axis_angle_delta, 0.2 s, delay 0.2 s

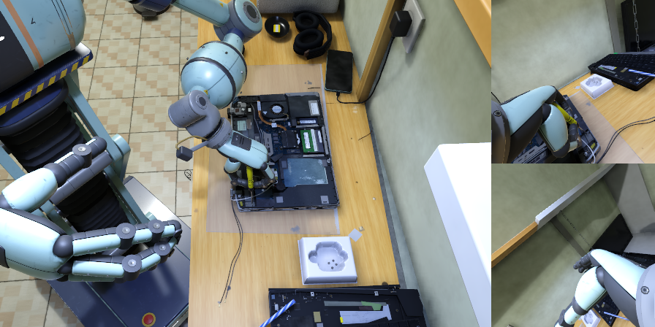R 506 -37 492, 7 94 -32, 99 -10 -8, 96, tips 15 -12 123, 21 106 124, 4 106 125, -13 107 122. L 435 228 75, 20 -7 -98, -81 -58 -12, 3, tips 18 -33 106, 19 -57 108, 7 -45 63, -10 -43 56. Camera 707 -103 814, -36 41 -84, 74 67 1

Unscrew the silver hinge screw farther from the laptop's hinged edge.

right position: 0.0 0.0 0.0
left position: 0.0 0.0 0.1; rotation: 0.88 0.29 0.38 0.1; gripper: 0.8; thumb: 0.0 0.3 0.0; index: 0.0 -0.4 0.0; middle: 0.0 0.0 0.4; ring: 0.0 0.1 0.4
